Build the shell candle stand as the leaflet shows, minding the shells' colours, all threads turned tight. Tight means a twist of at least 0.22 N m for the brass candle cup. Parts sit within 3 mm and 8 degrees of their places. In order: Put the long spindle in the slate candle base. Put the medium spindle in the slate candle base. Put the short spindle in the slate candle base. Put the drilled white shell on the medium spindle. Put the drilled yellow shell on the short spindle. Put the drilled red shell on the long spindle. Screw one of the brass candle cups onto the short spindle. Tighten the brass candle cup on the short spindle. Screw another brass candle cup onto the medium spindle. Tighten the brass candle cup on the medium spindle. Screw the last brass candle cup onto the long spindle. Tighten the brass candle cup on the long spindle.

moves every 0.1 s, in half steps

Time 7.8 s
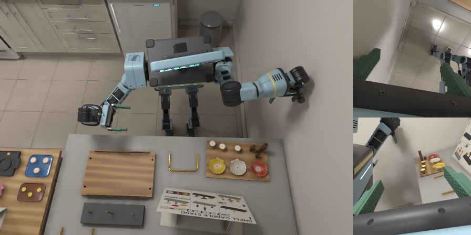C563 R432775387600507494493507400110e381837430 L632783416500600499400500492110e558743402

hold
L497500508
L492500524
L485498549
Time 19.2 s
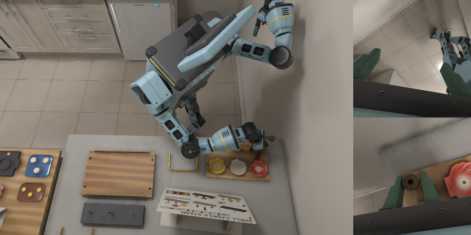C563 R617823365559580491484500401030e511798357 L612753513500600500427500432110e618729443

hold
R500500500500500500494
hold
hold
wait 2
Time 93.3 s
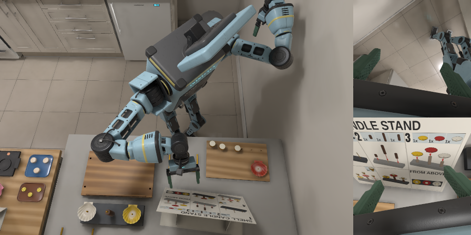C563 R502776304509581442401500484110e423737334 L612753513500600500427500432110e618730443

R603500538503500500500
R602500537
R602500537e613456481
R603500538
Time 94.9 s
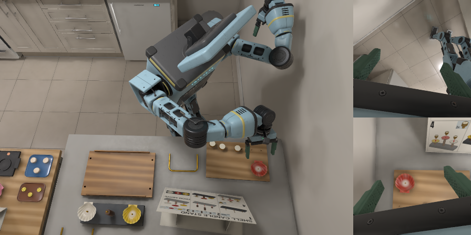C563 R593777339508584445401500486110e516725347 L612753513500600500427500432110e618730443

R577558527
R553586519
R527600508
R508608500
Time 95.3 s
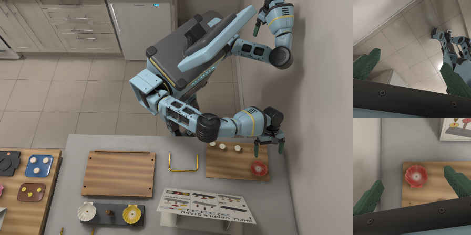C563 R606793344508584446401500486110e527736355 L612753513500600500427500432110e618730443

R500610497
R500608497
R500610500
R500592500
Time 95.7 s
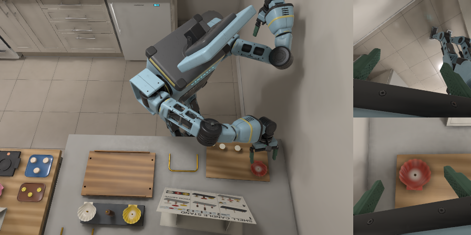C563 R606814343508584446401500486110e530749356 L612753513500600500427500432110e618730443

R500566500
R500538500
hold
hold
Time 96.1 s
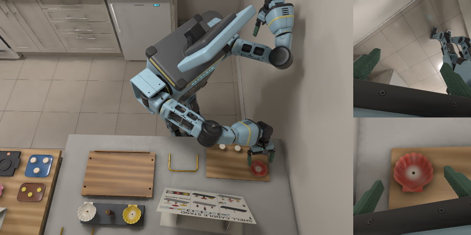C563 R606826343508583445401500486110e530755357 L612753513500600500427500432110e618730443

hold
R500512492
R504526483
R504542478
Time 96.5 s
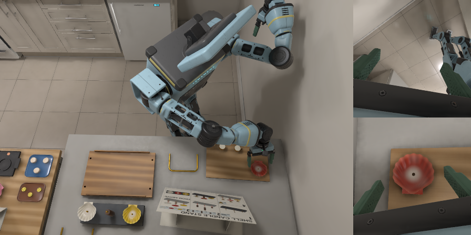C563 R606829341508583446401500486110e531757357 L612753513500600500427500432110e618730443

R504546478
R501544483
R500530494
R500516500
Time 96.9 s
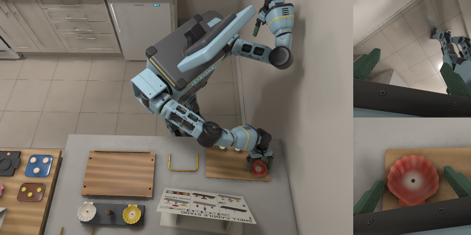C563 R607837338508584446401500486110e531763359 L612753513500600500427500432110e618730443

hold
hold
R500500500501500501497
hold
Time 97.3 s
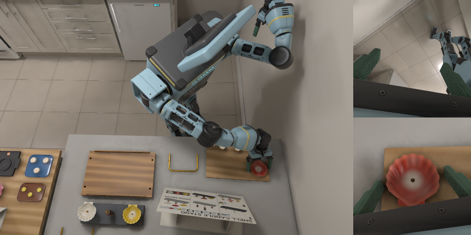C563 R607838338508584446401500486107e531764360 L612753513500600500427500432110e618730443

R500500500500500500497
hold
R500500500500500500497
hold
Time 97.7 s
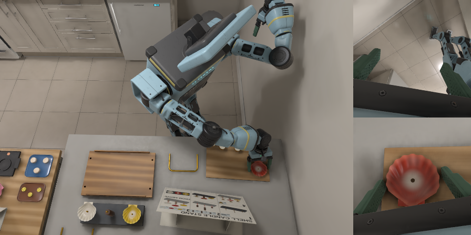C563 R607838338508584446401500486101e531764360 L612753513500600500427500432110e618730443

R500500500500500500497
hold
R500500500500500500497
hold
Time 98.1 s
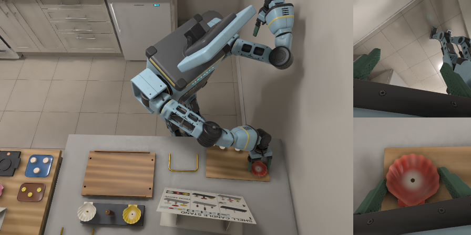C563 R607838338508584446401500486095e531764360 L612753513500600500427500432110e618730443

R500500500500500500497
hold
R500500500500500500497
hold
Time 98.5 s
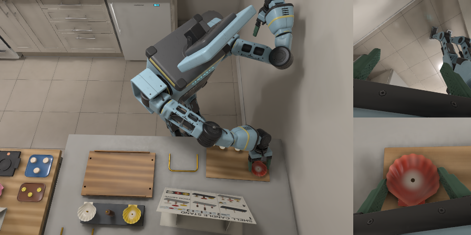C563 R607838338508584446401500486090e531764360 L612753513500600500427500432110e618730443

R500500500500500500497
hold
R500500500500500500497
hold
R500500500500500500497
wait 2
R500482500
R499460499
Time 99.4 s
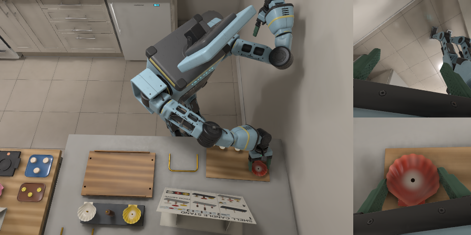C563 R607837338508584446401500486089e531763359 L612753513500600500427500432110e618730443

R485432495e483444467
R466416493e470428452
R448410488
R437412487
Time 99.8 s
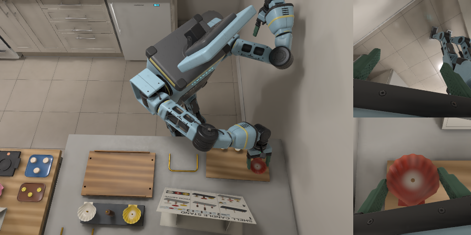C563 R599818336508583446401500486089e525749350 L612753513500600500427500432110e618730443

R433414486
R431412484
R428416484
R421422482501500501500
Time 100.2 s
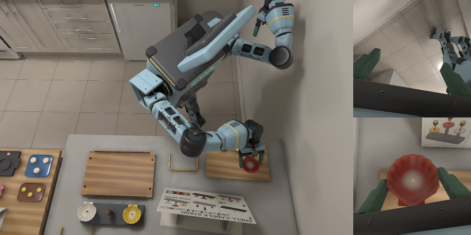C563 R584800333509583446401501485089e511736339 L612753513500600500427500432110e618730443

R413436482e418448464
R403450480
R396468478500500500500
R392484477
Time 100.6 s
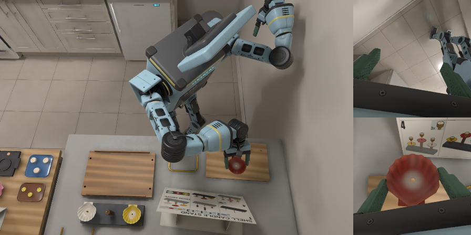C563 R563790329509583446401501484089e491727331 L612753513500600500427500432110e618730443

R391494475
R391498475e392498480
R391500475e390502487
R392500477e384508492
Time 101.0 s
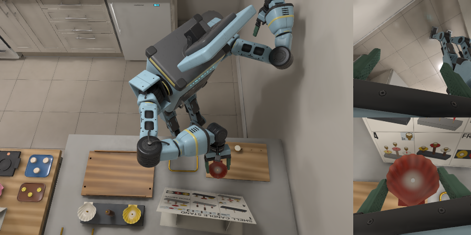C563 R540790323509583445401501484089e468727326 L612753513500600500427500432110e618729443

R391502478e383520499
R393498476e378520509
R395500466
R403500456
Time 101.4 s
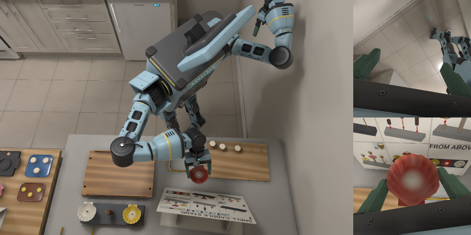C563 R517790317509583446401501485089e441732328 L612753513500600500427500432110e618730443

R405500449
R405496446
R402496449
R399498457
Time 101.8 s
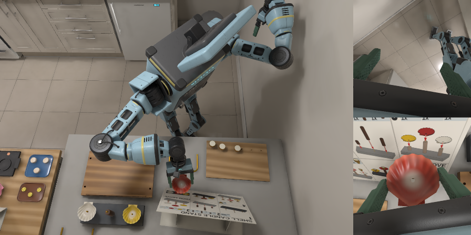C563 R496789306509584446401500485089e417744337 L612753513500600500427500432110e618730443

R395500466499498501500
R394500473
R393500481e428574585
R390500490e444578587
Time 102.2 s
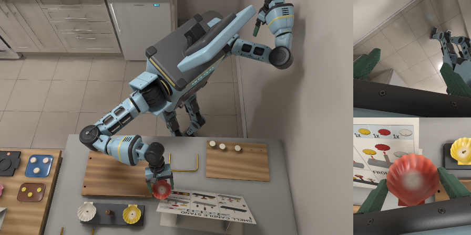C563 R473790301509583446401500484089e399758354 L612753513500600500427500432110e618730443

R391502499e449572593
R391504505e458562596
R392504512e469562596
R393504511e478548591
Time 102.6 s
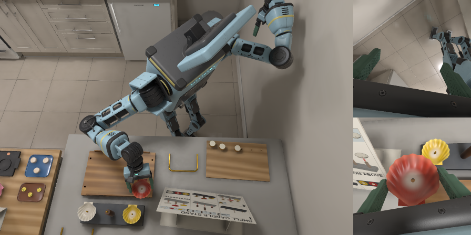C563 R449790302509583446401500484089e389773374 L612753513500600500427500432110e618729443

R392514501e484538583
R393518487501500501500e490530566
R395520477e493518552
R398530477e497518544
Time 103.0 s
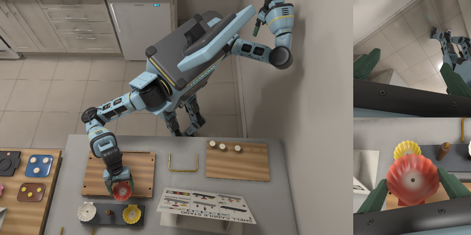C563 R426795300509584447401500483089e387780389 L612753513500600500427500432110e618730443

R399532479e498514537
R403534480e500514530
R426526484
R451518488
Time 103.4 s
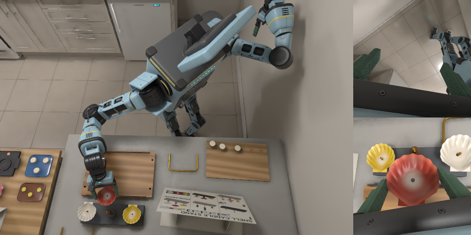C563 R408801296509584447401500483089e387782395 L612753513500600500427500432110e618730443

R476508495
R492502500500500500500
hold
hold
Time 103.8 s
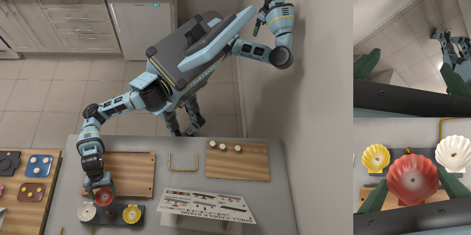C563 R406802295509584447401500483089e387782396 L612753513500600500427500432110e618730443

R505500482
R509500462
R511500444e507492448
R513502434
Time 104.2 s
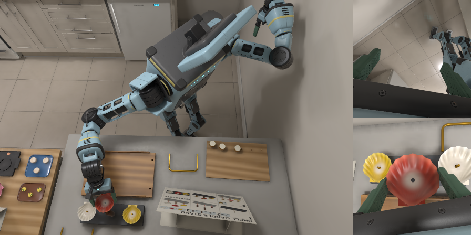C563 R408802287509584447401500483089e387781389 L612753513500600500427500432110e618730443

R511504441
R508508458499500501500
R504510480
R500510494
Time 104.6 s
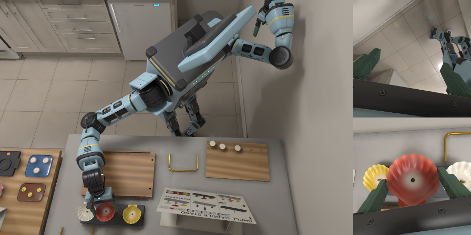C563 R409804279509584446401500483089e388778381 L612753513500600500427500432110e618730443

R500512500
R500514500
R500514500
R500516500e504512502
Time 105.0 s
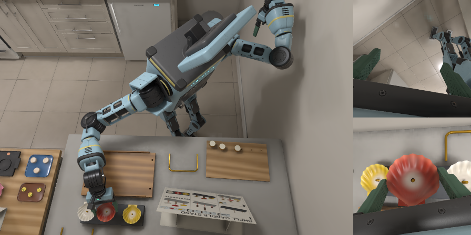C563 R409807279509584446401500483089e388778382 L612753513500600500427500432110e618730443

R500516500e504512502
R500514500
R500510500
hold
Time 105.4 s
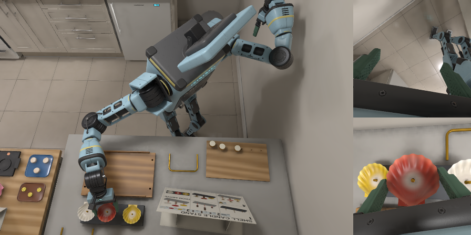C563 R409809279509584446401500483089e389780382 L612753513500600500427500432110e618730443

hold
R499500501500500500504
hold
R500500500500500500520
hold
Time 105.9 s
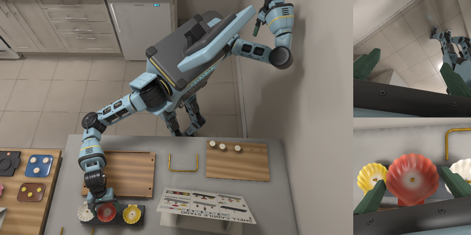C563 R409809279509584446401500483108e389780382 L612753513500600500427500432110e618730443

hold
hold
R501498501
R500484506
R498464510
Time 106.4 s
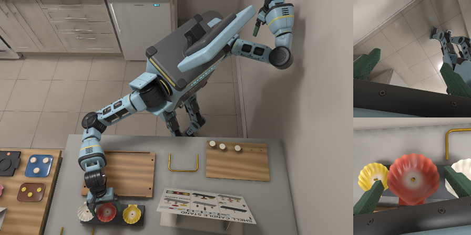C563 R410809279509584446401500483110e388780383 L612753513500600500427500432110e618730443

R498436510e497488494
R502414511e499484484
R523412517503494500500
R550426525506486500497
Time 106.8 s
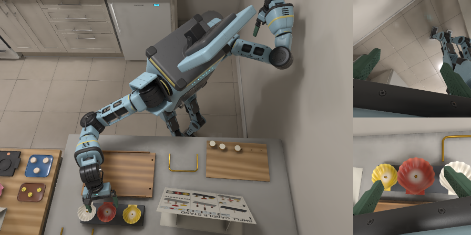C563 R411792282510584447402500482110e388776380 L612753513500600500427500432110e618730443

R576450536507482502500e501484483
R593478545508478503497e504490483
R598494548510476502500e502492487
R598502548510474502497e505492482
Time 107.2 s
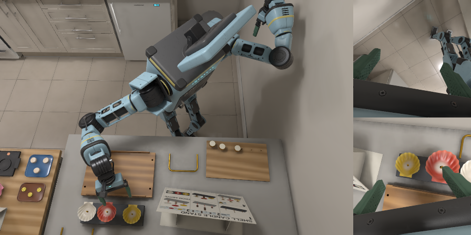C563 R429785291516587453406499467105e388773377 L612753513500600500427500432110e618730443

R601502548511474503500e504488478
R601502548510474505497e508480468
R601502551510474505500e512476462
R600502550508476503497e515476460
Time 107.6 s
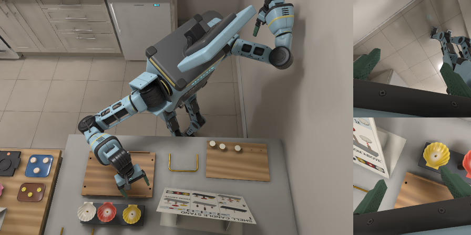C563 R451785302521590463414499449099e390769371 L612753513500600500427500432110e618730443

R600502550508476503500e519472453
R598500548508474503497e521462449
R597502550508474506500e527456443
R598500551508476506497e537456436
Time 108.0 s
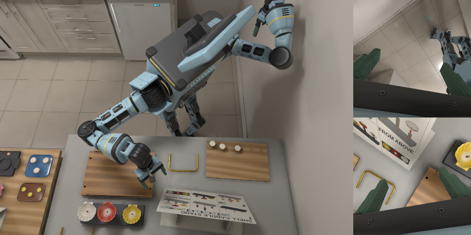C563 R472786312523593472424499435093e395762360 L612753513500600500427500432110e618730443

R600498550508476506500
R598502548508474506497
R596502548507474507500
R596500548505476506497
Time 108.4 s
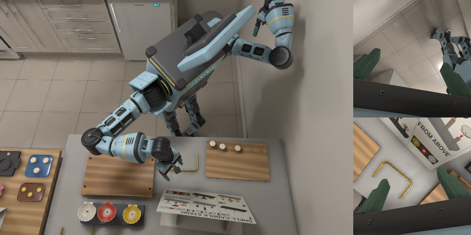C563 R491785321523595480436499423087e406750345 L612753513500600500427500432110e618730443

R597500550505476506500
R597500550505474506497e596440442
R596500548507474507500e601438451
R597498547504476507497
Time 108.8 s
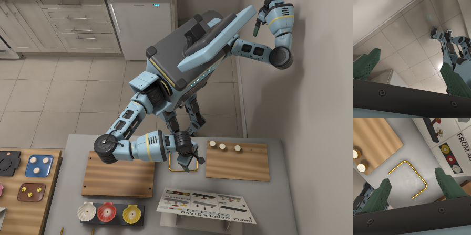C563 R511786332520597488452499413081e427737332 L612753513500600500427500432110e618730443

R596500548504476507500
R596502548504476507497
R594500547504476507500e620464485
R597500547502474509497e621468493
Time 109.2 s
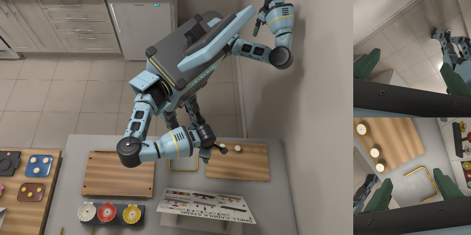C563 R535786344515599495470499405075e452728327 L612753513500600500427500432110e618730443

R596500548502474509500e622474502
R596500548502476509497
R597498547501476507500
R594502547501476507497
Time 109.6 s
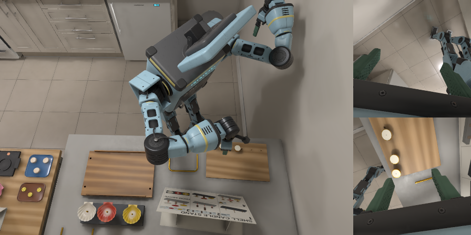C563 R556785354508600498489499401069e479724329 L612753513500600500427500432110e618730443

R593510545500476508500
R590520542500476508497
R578546537501480507500e592522535
R558574528500484506500
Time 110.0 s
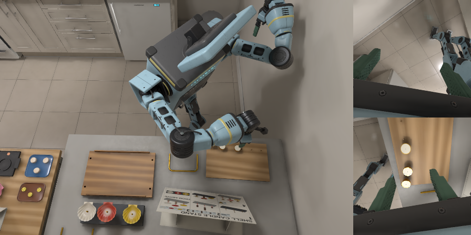C563 R574790364501600500506500400063e502727336 L612753513500600500427500432110e618730443

R532594514
R513604505500496500500
R501606499
R500602500499500499497
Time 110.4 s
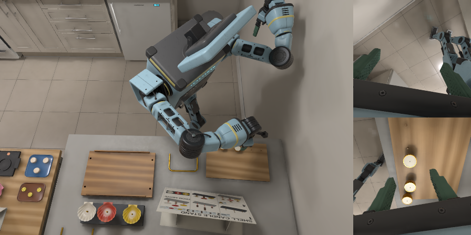C563 R579812366500600500510500401063e510738338 L612753513500600500427500432110e618730443

R500578500
R500552500
R499526499
hold
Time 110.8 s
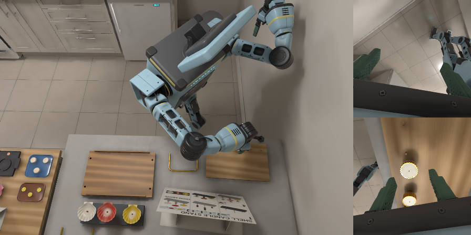C563 R579824366500600499510499400060e511745338 L612753513500600500427500432110e618730443

hold
hold
R501512504
R503526506
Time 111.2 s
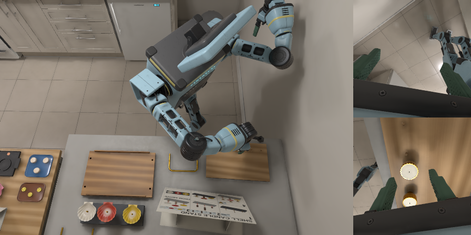C563 R579826366500600499510499400060e512745338 L612753513500600500427500432110e618730443

R502542509e510518507
R503548506501500499500e511522509
R501542504
R501530501
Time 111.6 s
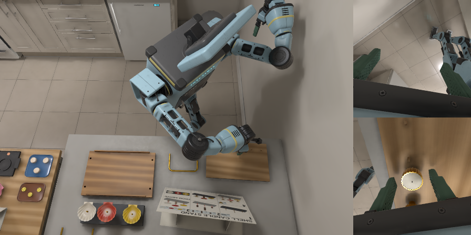C563 R580835367501600500510500400060e514750340 L612753513500600500427500432110e618730443

R500516500
hold
hold
R500500500500500500494
hold
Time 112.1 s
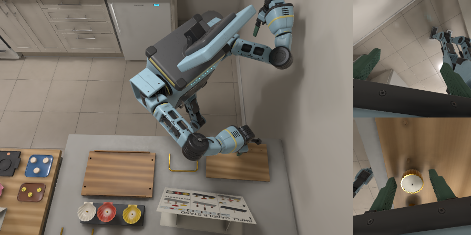C563 R580836367501600500510500400060e514751340 L612753513500600500427500432110e618730443

R500500500500500500494
hold
R500500500500500500494
hold
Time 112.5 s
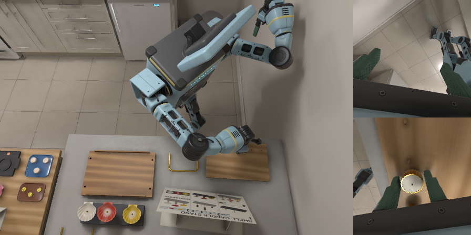C563 R580836367501600500510500400043e514751340 L612753513500600500427500432110e618730443

R500500500500500500494
hold
R500500500500500500494
hold
